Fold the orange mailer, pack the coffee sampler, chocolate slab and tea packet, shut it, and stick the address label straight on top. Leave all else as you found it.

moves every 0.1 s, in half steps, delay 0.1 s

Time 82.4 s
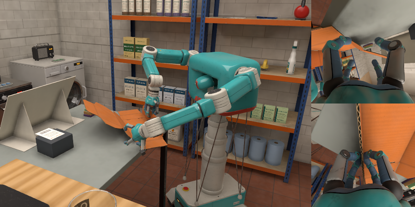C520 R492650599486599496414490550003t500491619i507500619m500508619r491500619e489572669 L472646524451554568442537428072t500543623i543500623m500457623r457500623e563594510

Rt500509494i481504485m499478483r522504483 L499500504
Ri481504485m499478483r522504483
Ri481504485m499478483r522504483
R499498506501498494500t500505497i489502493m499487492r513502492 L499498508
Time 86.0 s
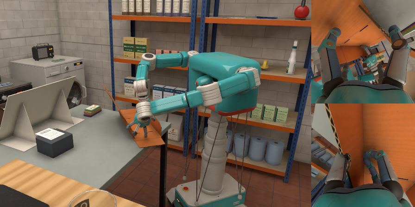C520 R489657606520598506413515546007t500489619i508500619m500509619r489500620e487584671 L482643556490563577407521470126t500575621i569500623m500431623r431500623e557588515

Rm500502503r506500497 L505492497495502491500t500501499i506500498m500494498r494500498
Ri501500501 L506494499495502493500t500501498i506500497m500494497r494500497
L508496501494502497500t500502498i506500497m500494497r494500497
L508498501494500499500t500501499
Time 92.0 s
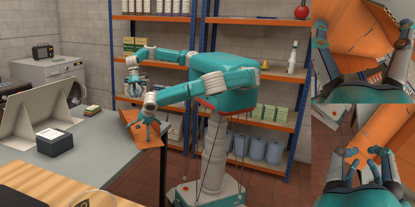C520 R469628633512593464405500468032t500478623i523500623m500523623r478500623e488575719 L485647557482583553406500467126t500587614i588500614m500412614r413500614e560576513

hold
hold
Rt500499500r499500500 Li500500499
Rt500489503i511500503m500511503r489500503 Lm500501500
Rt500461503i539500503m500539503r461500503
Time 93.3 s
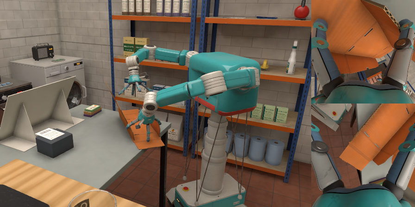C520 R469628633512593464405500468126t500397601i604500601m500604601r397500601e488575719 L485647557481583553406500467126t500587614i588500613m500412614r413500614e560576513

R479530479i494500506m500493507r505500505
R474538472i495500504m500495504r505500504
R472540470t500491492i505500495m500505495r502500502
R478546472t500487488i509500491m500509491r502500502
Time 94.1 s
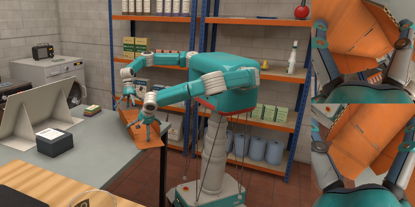C520 R461648624512593464405500468126t500404607i595500609m500597607r407500610e485587708 L485647557481583553406500467126t500587614i588500613m500412614r413500614e560575513

R502504498t500511508i487500508m500490506r512500508
Rt500510508i488500508m500488508r512500508 Lt500499501m500502500
R500492500t500498499i490500507m500489508r512500508
R500492500i489500507m500494504r511500506
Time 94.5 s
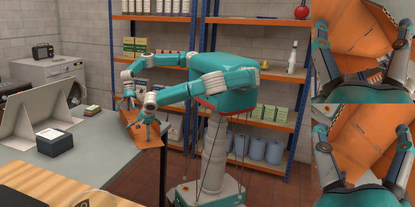C520 R462649624512593464405500468126t500415615i583500617m500586615r419500618e485587707 L485647557481583553406500467126t500588614i588500614m500413614r413500614e560575513

R500492500i488500506m500503498r513500504
Rt500498498i487500503r513500501 Li500500499
R500492500i488500501r512500500 Lt500499500m500500501
R500492502i488500500r511500499
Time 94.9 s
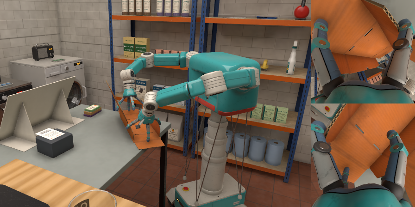C520 R461648624512593464405500468126t500410612i568500623m500587615r435500623e485587708 L485647557481583553406500467126t500587614i587500614m500413613r413500614e560575513

R500492502i488500500r511500500e498490498 Lm500500501
R502492500i488500500r512500500
R502492500i488500500r506500500
R500494500t500493495i495500500r505500500 Lt500500499
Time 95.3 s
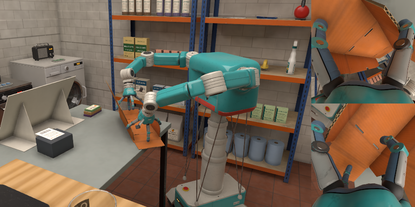C520 R461646624512593464405500468126t500410611i554500623m500588614r449500623e485585708 L485647557482583553406500467126t500587614i587500613m500412613r413500614e560576513

R500494500t500493494i495500500r504500500 Li500500501
Rt500497497i496500500m500493503r505500500 Lt500501500
R502498498i498500500m500495503r502500500 Lt500502499i499500501r501500500
R503502496t500509507i499500500m500489507 Lt500500501i497500502m500503502r503500502
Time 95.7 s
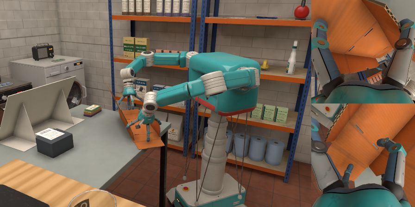C520 R461646624512593464405500468126t500404607i548500623m500585615r454500623e485585708 L485647557482583553406500467126t500588613i588500614m500412613r413500614e560576513

Rt500511509m500493505 Li498500501
R502502498t500510508i499500500m500503498 Lt500498501i496500502m500504502r503500502
R503502496t500503502 Li497500502m500503502
R503504496t500511506i498500500m500497501r502500500 Lm500502501r500500501
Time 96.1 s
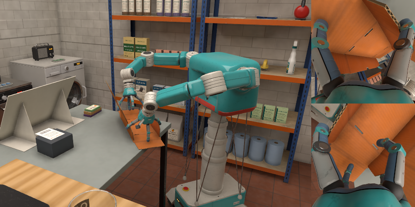C520 R462646623512593464405500468126t500415615i547500623m500582617r454500623e485585707 L485647557482583553406500467126t500587614i587500614m500413614r416500616e560576513

R501502496t500519510i493500500m500489506r508500500 Lt500501500m500500501r499500500
R500502498t500521509i487500499m500483508r513500499
R503502496t500512505i492500499m500488506r509500499 Lt500499501m500501501
R503504496t500507502i493500499m500488505r507500499 Li499500501m500501500r499500499
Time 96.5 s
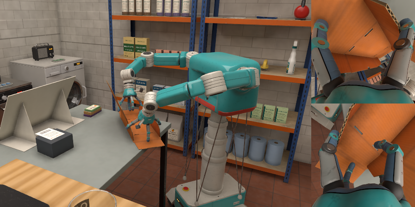C520 R462647622512593464405500468126t500433624i537500622m500573622r464500622e484586707 L485647557482583553406500467126t500588614i587500614m500413615r415500616e560576513

R503504496t500510500i492500499m500486505r508500499 Lt500500499i501500500m500499499r497500498
R503504496t500512500i490500498m500486505r509500498 Lt500501499
R503502494t500513500i489500498m500485503r511500498
R503500490t500514500i490500498m500486501r510500498 Lm500499499
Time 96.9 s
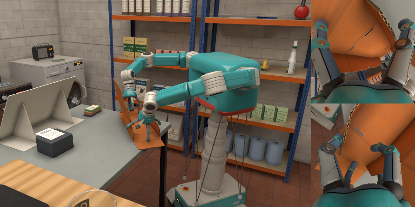C520 R462648622512593464405500468111t500439624i529500621m500563626r471500621e484586706 L485647557481583553406500467126t500588613i588500614m500413614r413500614e560575513

R504500486t500514499i491500498m500486499r509500498
R505500482500500500500t500514499i492500498m500487498r508500498 Li499500500
R505498481t500509499i495500500m500493498r505500500
R507496481i498500502m500498499r502500502 Li497500502
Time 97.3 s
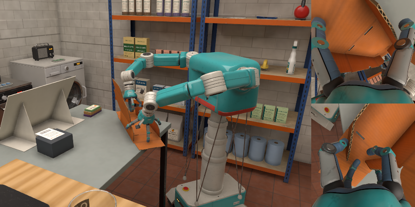C520 R463649620512593465405500468085t500452623i519500619m500550625r482500619e484587704 L485647557481583552406500467126t500588613i591500612m500412614r412500614e560576513

R507496481t500502500i501500501m500501499r499500501 Li496500502
R509496479t500499500m500501500 Li495500503
R509496477t500497501i501500499m500501501r499500499 Li494500503
R511496469t500495500i502500499m500502501r498500499 Li494500503
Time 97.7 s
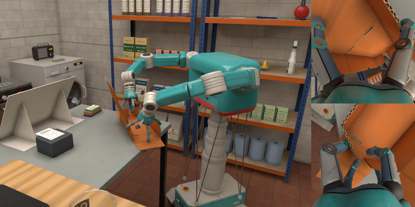C520 R464649616512593465405500468083t500454623i519500620m500550624r482500620e484587702 L485647557482583552406500467126t500588613i590500612m500412613r412500614e560576513

R514496462t500495500i504500499m500503501r496500499 Li494500504
R516496460t500494500i505500500m500505501r495500500 Lt500499501
R516494458t500487500i522500503m500515499r478500503 Lm500501501
R517494456t500484499i533500503m500522497r467500504
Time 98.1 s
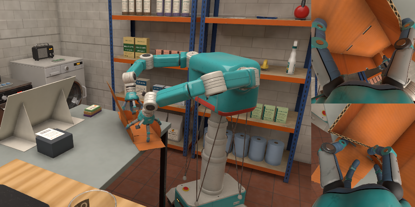C520 R466649609512593465405500468092t500448623i524500619m500553626r478500619e484588696 L485647556481583552406500467126t500589613i589500612m500411613r412500614e560576512

R516494458t500486499i529500503m500523495r471500503 Lt500498501i494500504m500502502
R510496471t500489498m500519494r481500501 Lm500503502
R504496488i508500500m500515494
Rt500492498m500515494 Lt500497502m500505503
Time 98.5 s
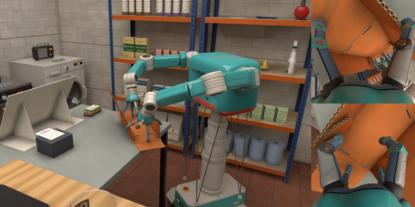C520 R469649603512593465405500468116t500438623i554500623m500567625r446500624e484588690 L485647556481583552406500467126t500589612i589500613m500409612r412500614e560576513

Rt500502500m500502498 Li493500505m500506504
Rt500504500m500493498 Lm500507504
Rt500505500m500492499 Lt500496503
Rm500491499 Li493500505m500506504
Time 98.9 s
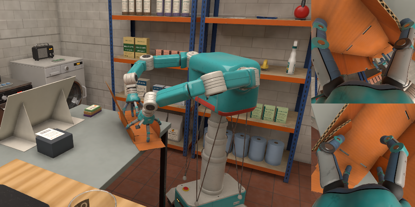C520 R469649602512593465405500468106t500442623i556500623m500561624r444500624e484588689 L485647556482583552406500467126t500588613i589500613m500413613r412500614e560575513

Rt500503500i494500500m500500501r505500500
Rt500507500i488500500m500495502r511500500 Li492500505m500504503
Rt500510500i485500500m500490502r515500500 Li492500504
Ri490500500r510500500
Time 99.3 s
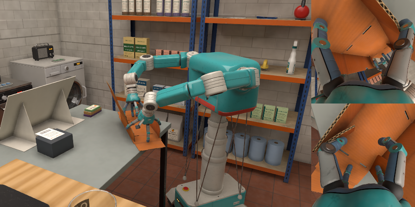C520 R469648602512593464405500468095t500448623i549500623m500557625r451500624e484588690 L485647556481583552406500467126t500587614i588500614m500413614r412500614e560575512

Rt500501500i499500500m500495499r501500500 Lt500498501i494500503
Rt500496500i505500500m500500498r495500500 Li496500502
Rt500494500i508500500m500502498r493500500 Lm500503502
R499486504t500494500i508500500m500504499r492500500e499486504 Lt500499500i498500501m500501501r508500505
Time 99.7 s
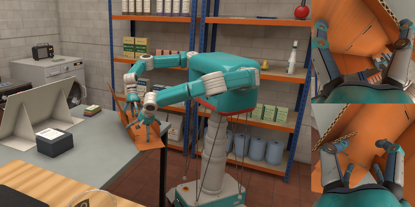C520 R469649602512593464405500468084t500451623i547500623m500548624r453500624e484588690 L485647557481583553406500467126t500587614i587500614m500413614r412500614e560576512

R496454512i506500500m500505499 L503498505i499500501r509500506
R493430519500500498500t500508500i490500500m500501500r509500499 L504494503t500497502i494500503m500506503r507500503
R494444525499504496500t500511499i485500499m500495500r515500498 L502492502t500495504i492500505m500510506r506500503
R496468530497510491500t500510499 L500490502m500509505
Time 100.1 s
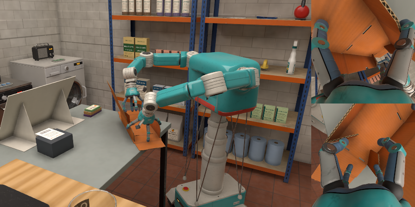C520 R468639605513592464405501468085t500452624i546500624m500551624r454500623e484583692 L485647557482582553406500467126t500586614i586500614m500414615r421500619e560576512

R495488536496516487500t500498500i503500500m500499499r496500500 L500492502t500496503i492500505r504500502
R494498542496520485500i508500500m500499499r492500501 L502494500t500495503i491500505m500505503r505500502
R494504542496522485500t500496500 L502494500t500494503i492500504m500505503r506500503
R498502526496514489500 Lt500492504i492500504m500508504r507500503
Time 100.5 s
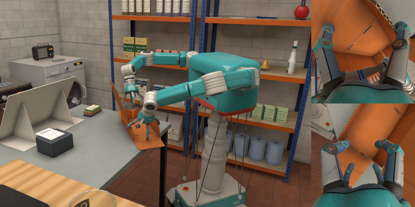C520 R466637613516590460402509480080t500454623i544500623m500547623r455500623e484583700 L485646557481582554406500467126t500581618i577500620m500420618r426500621e560575512

Li493500503m500508504r507500503
Lt500492504i492500503m500510505r507500503
Li493500503r506500503
R501498504500502500500 Lt500493504i496500502
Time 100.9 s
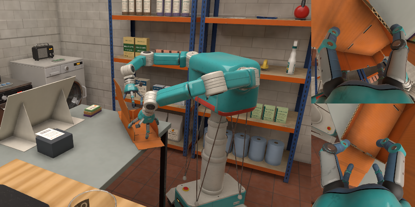C520 R466638615518589457402512484079t500454623i547500623m500546623r454500623e484584704 L485645557481582554406500467126t500576621i569500624m500425621r433500625e560575512

R498500524497512491500 L502496500t500494503i500500501m500507503r501500501
R494504552495524481500 L504494501t500495502i502500499m500505502r498500499
R493506562493530477500 L504494503t500497501i503500499m500504502r497500499
R494506554493528479500 L502492502i504500499r496500499
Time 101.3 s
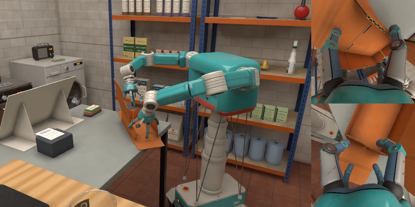C520 R465639622520586453402520496079t500454623i547500623m500546623r454500623e485585710 L485645557481582554406500467126t500575622i567500624m500425622r435500626e560575512

R495506548493524481500 Lm500503502
R495506548492524483500 L500494500t500498501i503500499r497500499
R492508551492524483500 L502494502
R492510553493524481500
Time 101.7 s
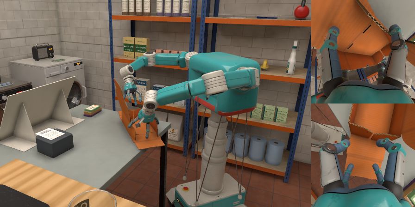C520 R464641634522579443408536514079t500454623i547500623m500546623r454500623e490588725 L485644557481582554405500467126t500576622i572500623m500424622r430500624e560574512

R492516555493522481500 L502494500m500503501
R489524559491520482500
R485536560488514486500e524522540 L502498500r499500500
R483546560487506490500e520528529 L502504500t500498501i501500500
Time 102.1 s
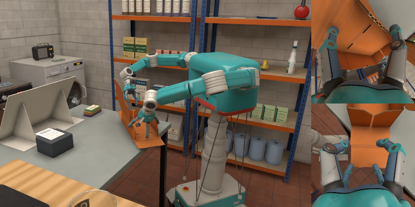C520 R461646646523572434416549523079t500454623i547500623m500546623r454500623e495592735 L485644557481582554406500467126t500576622i572500623m500424621r430500624e561574512

R481550558487502494500 L500506500
R482550554486502496500 L500508500
R488532537490500497500 L502504500
R496512514
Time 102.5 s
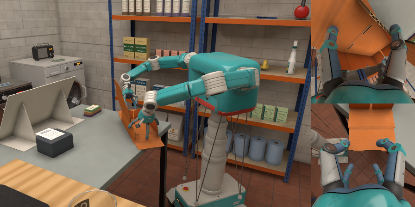C520 R458656656525565428418554520079t500454623i547500623m500546623r454500623e498598738 L485645557481582554406500467126t500576622i573500623m500423621r429500624e560575512

R500500500500500500500
hold
R502498502
R500522512498500500500
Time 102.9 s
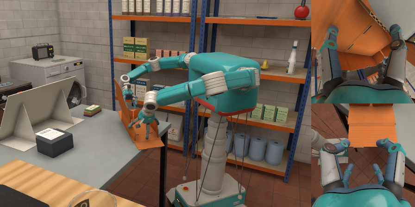C520 R457656657525564428418554520079t500454623i547500623m500546623r454500623e498600738 L485645557481582554406500467126t500576622i573500623m500423621r429500624e560575512

R501556522496502499500
R502576516
R504578499496500499500
R512554472
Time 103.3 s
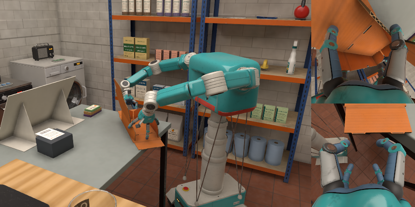C520 R457669660525562426419555519079t500454623i547500623m500546623r454500623e500606737 L485645557481582554406500467126t500576622i573500623m500423621r429500624e560575512

R520520450e491512476
R515472456
R504432474
R496412483502502500500
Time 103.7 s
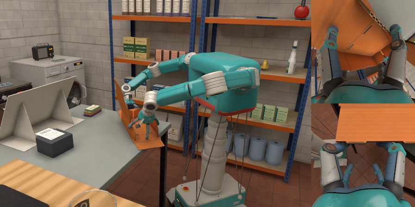C520 R460670651525562426419555518079t500454623i547500623m500546623r454500623e498610733 L485646557481582554406500467126t500576622i573500623m500423621r429500624e560575512

R495406479506500501500
R496408471508500503500
R498412461510500503500
R500420449510500503500e476448472
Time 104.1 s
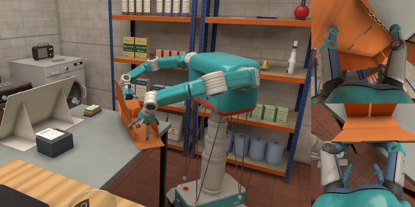C520 R459651646524565428418553521079t500454623i546500623m500546623r454500623e496599735 L485646557481582554406500467126t500576621i573500623m500423621r429500624e560575512

R503428442512498504500i501500501
R510456437510498503500
R516490434
R521512430 L502500502
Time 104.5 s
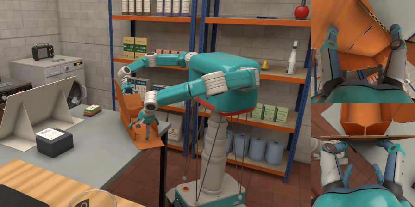C520 R460640633523571433417550524079t500454623i547500624m500546623r454500623e491590727 L485646557481582554406500467126t500576621i573500623m500423621r429500624e560575512

R523514429i500500499
R525504429t500499500
R525492431504502503500
R523486439515500506500
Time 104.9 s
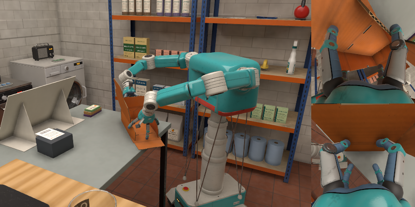C520 R464642619523571434417550525079t500454623i546500623m500546623r454500623e487593717 L485646557481582554406500467126t500577621i573500623m500423621r429500624e560575512

R523486443527500510500t500498501e483450427 L503500507502502500500
R518496460535500511500i506500502
R511504479538498514500t500500501i506500501
R507510491538498514500t500501500i505500501
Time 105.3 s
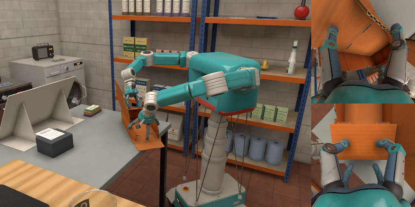C520 R467640609517584449414538534081t500452624i546500623m500546623r454500623e484584704 L485646556481582554406500467126t500578621i573500623m500423621r429500624e561576511

R505510493538500514500t500502500i499500501m500497501r502500500
R505510493539500512500t500510500i488500501m500489501r511500500
R503512494537498510500t500511499i488500500m500488500r512500500
R502518498534498503500t500512500i488500500m500488500r512500500
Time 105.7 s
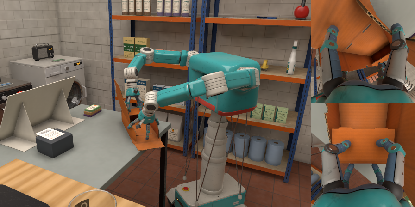C520 R468642607509596473411520541069t500458624i545500624m500541624r459500623e484577691 L485646556481582554406500467126t500578621i573500623m500422621r429500624e561576512

R500522502529498496500t500513500i488500500m500487500r512500500
R501524504523498493500t500512500i488500500m500500499r513500500
R499524504522498491500t500502500i487500500r499500500
R500522502519498493500t500510496i487500496m500483494r514500495
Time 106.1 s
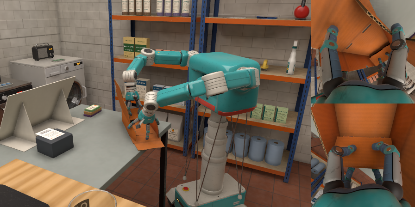C520 R468646607511599492411514544048t500471624i534500624m500533623r470500624e485577679 L485646557481582554406500467126t500578621i573500623m500422620r429500624e561576512

R499520504515500496500t500521490i473500487m500466485r531500483
R501514506510500500500t500530482i462500474m500456472r542500471
R502508502506498499500t500522485i469500479m500464475r535500475
R502504498504498501500t500517490i477500486m500470479r529500480
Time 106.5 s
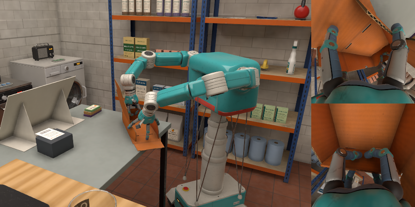C520 R467650609513599502411511545013t500488616i513500615m500515617r486500617e487580673 L485646556481582554406500467126t500578620i573500623m500422620r429500624e561576511

R502506500504500501500
R501506504502500500500r529500479
R501506506t500516489i477500484m500470477
R499506508t500517488m500470476r529500477
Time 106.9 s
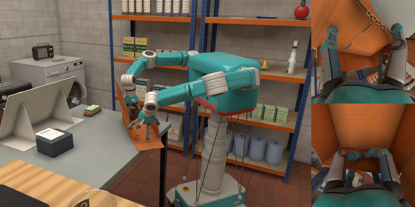C520 R467650609512599505411509544012t500489617i512500616m500514619r487500618e487580671 L485646556481582554406500467126t500578620i573500623m500422620r429500624e561576511

R499504508
R499502510
R499500510
R499498508
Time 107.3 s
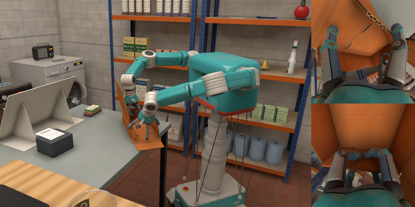C520 R467650610512599505411509544012t500489617i513500616m500514619r487500618e487579672 L485646557481582554406500467126t500578620i573500623m500422620r429500624e561576512

R499496508
R499494508
R499492506
R499492506
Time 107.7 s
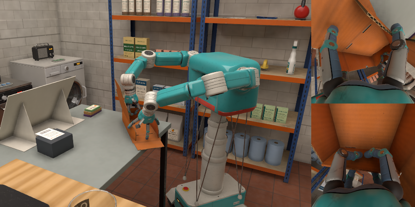C520 R466650611513599505411509544012t500489618i513500617m500514619r487500619e487579673 L485646557481582554405500467126t500578621i573500623m500422620r429500624e560576512

R499492504e500492502
hold
hold
R500500502
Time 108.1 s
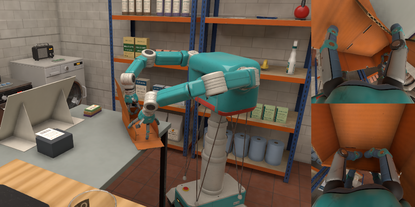C520 R466649611512599505411509544012t500489618i513500617m500514619r487500619e487578673 L485646557481582554405500467126t500577621i573500623m500422620r429500624e560576512

R500504502
hold
hold
hold
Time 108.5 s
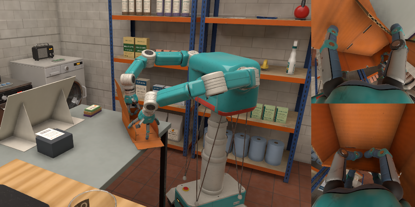C520 R466650611513599505411509544012t500489618i513500617m500514619r487500619e487579673 L485646557481582554405500468126t500577621i573500623m500422620r429500624e560576512

hold
Le503518494
Le505530491
Le510532489
R502498502 L502496498t500497501e507534491
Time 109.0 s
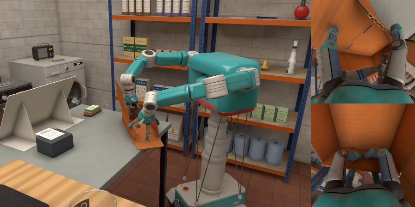C520 R466650611513599505411509544012t500489618i513500617m500514619r487500619e487579673 L485646557481582554405500468126t500577621i573500623m500422620r429500624e561578511

L509470481t500499501m500502501e519516483
L516438460t500501500m500499500e530488474
L519432466498500500500t500502499i502500499m500497499r498500499e530470478
Rt500516489i478500484m500471477r528500478 L520450491494500497500t500505496i507500496m500494496r493500496e516466490
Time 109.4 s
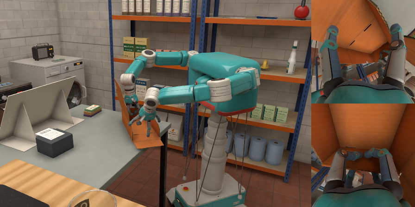C520 R466650611512599505411509544011t500489618i513500617m500514619r487500619e486579673 L487638552481582554406500467126t500577621i573500623m500422621r429500624e565581507

Rt500511493i485500490m500477484r522500485 L524470528484500496500t500503497m500498498r492500496
Rt500509494i487500492m500479486r519500487 L535482562475502492500t500501499m500500499r494500496
Rt500511493i485500491m500477485r521500485 L540486587469502489500i502500499
Rt500510494i487500492m500479486r519500487 L540490597466502487500
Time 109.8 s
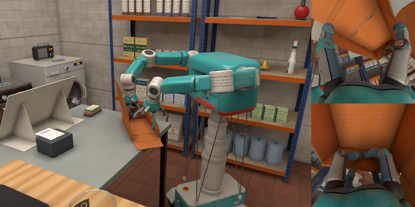C520 R466650611513599505411509544012t500488618i513500617m500514619r487500619e487579673 L493632559485589542405500468126t500581618i580500619m500420619r422500620e566571507

L542492597464500486500
L544490598464500486500r499500500
L538490595467500489500
L531494592471502490500
